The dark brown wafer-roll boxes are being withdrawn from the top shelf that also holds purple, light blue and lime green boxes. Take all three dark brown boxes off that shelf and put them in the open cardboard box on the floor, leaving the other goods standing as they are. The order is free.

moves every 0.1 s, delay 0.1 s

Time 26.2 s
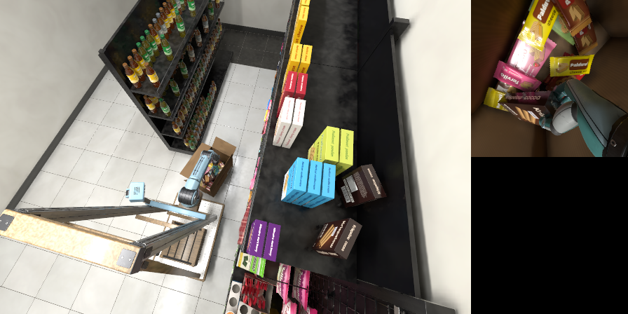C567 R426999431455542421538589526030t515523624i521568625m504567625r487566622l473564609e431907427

Rl500499500
hold
hold
Rt499513497i500494499r500498499
Rt500504500i500498500m500499500r500499500l500499500
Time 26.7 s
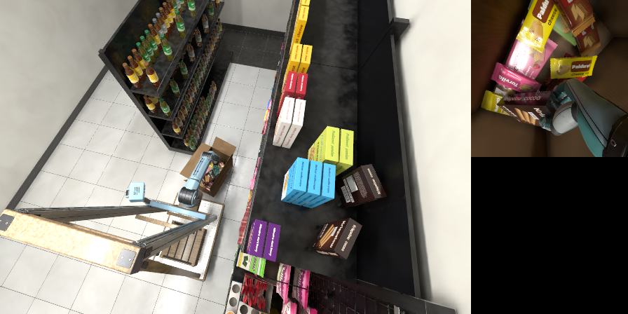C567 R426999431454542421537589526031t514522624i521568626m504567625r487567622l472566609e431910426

Rt500499500i500501500m500501500r500501500l500501500
hold
Ri500501500m500501500r500501500l500501500
Rt500500499i500501500m500501500r500501500l500501500
Rt500498500i500503500m500503500r500503500l500503500
Rt500494500i500508500m500508500r500508500l500507500
Rt500492500i500510500m500510500r500511500l501514500
Ri500508500m500509500r500510500l501512500
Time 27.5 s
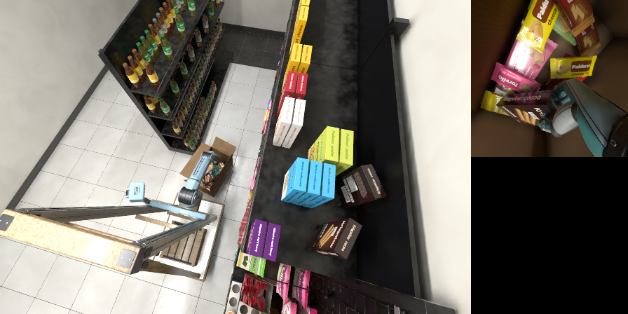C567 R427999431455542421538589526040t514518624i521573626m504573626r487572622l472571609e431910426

Rt501497500l501510499
Ri500502500l500504500
hold
Rl500499500
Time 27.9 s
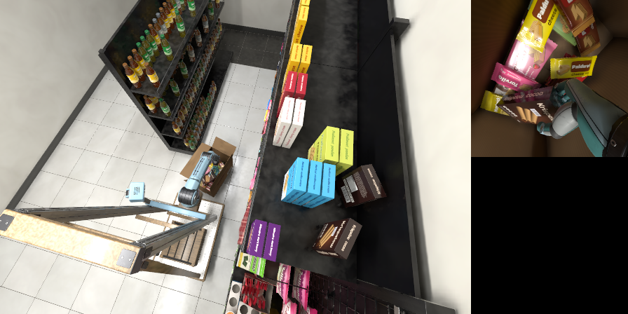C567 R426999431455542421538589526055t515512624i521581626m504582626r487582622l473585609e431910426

R501499500t500499501i500501500m500501500r500501500l500501500
R506499503t500496501i500505500m500504500r500505500
R512499507t500496500m500504500
R518498510l500501500
R520496511l500502500
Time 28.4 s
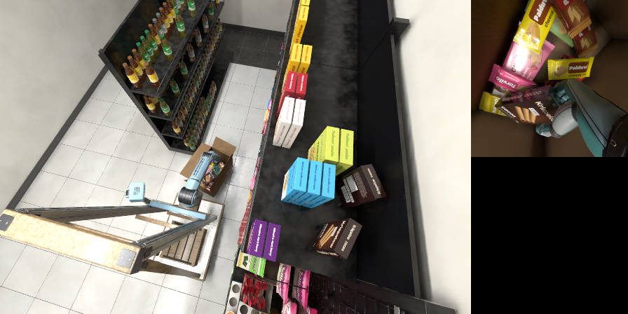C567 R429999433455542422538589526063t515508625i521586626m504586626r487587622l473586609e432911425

R518491510
R514485508l500502500
R508477505
R504469502
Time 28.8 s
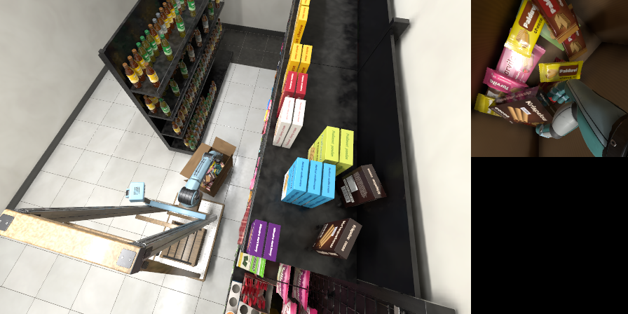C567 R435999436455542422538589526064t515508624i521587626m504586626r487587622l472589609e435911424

R500459499500500501500
R499451497501501501500
R497442494501501502500
R496437491502502502500
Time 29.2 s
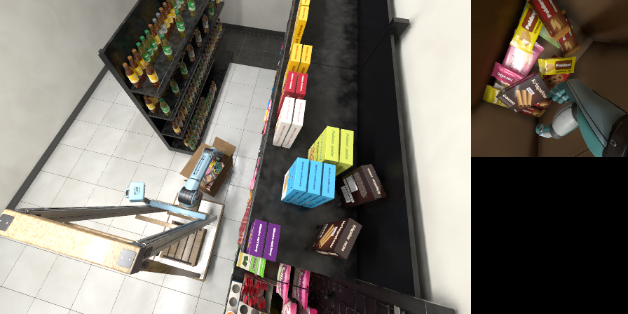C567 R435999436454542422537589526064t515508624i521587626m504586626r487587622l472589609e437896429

R495434488502502503500
R494433486502502503500
R493433485503502503500
R494433484503503503500
